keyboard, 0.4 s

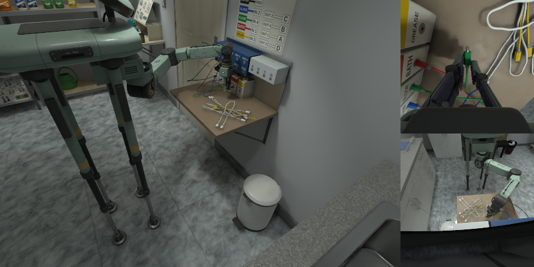R 186 614 1232, 7 100 -4, -58 1 -82, 13. Base. Camera 1495, 2 63 78, 100 -2 0

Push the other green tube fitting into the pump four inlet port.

> d4 r41 s5 q22 x13
